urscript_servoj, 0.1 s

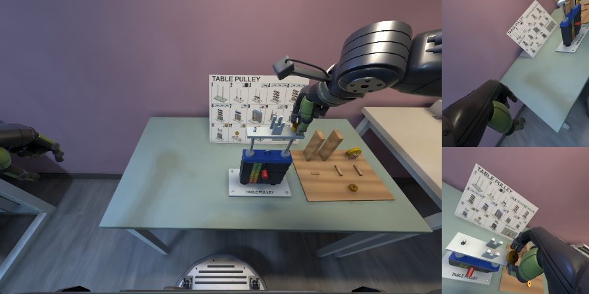R joints 128 53 -107 127 81 -85 86, 423 -199 303, -2 0 -100, 97 -24 -2, 29, tips 14 24 124, 24 69 125, 6 69 124, -9 40 64, -21 39 57. L joints 59 117 -49 126 117 -55 -14, 311 396 277, 0 -1 -100, -90 43 -1, 23, tips 15 -20 125, 15 -74 125, 6 -43 74, -10 -40 66, -21 -39 60. Torso joints 338. Base. Head 0 49. Camera 98 1 584, 66 0 -75, 0 -100 0
servoj([2.2394, 0.9223, -1.8643, 2.2190, 1.4051, -1.4868, 1.5044]) # right
rq_move(177) # right
set_thumb([0.014, 0.024, 0.124]) # right
set_index([0.024, 0.069, 0.125]) # right
set_middle([0.006, 0.069, 0.124]) # right
set_ring([-0.009, 0.040, 0.064]) # right
set_little([-0.021, 0.039, 0.057]) # right
servoj([1.0250, 2.0470, -0.8547, 2.1982, 2.0473, -0.9669, -0.2389]) # left
rq_move(193) # left
set_thumb([0.015, -0.020, 0.125]) # left
set_index([0.015, -0.074, 0.125]) # left
set_middle([0.006, -0.043, 0.074]) # left
set_ring([-0.010, -0.040, 0.066]) # left
set_little([-0.021, -0.039, 0.060]) # left
set_torso([0.338])
set_base([0.000, 0.000, 0.0000])
set_head([0.0013, 0.8485])

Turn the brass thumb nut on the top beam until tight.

servoj([2.1770, 1.0780, -1.8033, 2.2069, 1.4651, -1.2578, 0.9551]) # right
rq_move(172) # right
set_thumb([0.015, 0.024, 0.125]) # right
set_index([0.024, 0.070, 0.125]) # right
set_middle([0.006, 0.070, 0.125]) # right
set_ring([-0.009, 0.040, 0.065]) # right
set_little([-0.021, 0.039, 0.059]) # right
servoj([1.0255, 2.0469, -0.8569, 2.1964, 2.0477, -0.9666, -0.2413]) # left
rq_move(194) # left
set_ring([-0.010, -0.040, 0.065]) # left
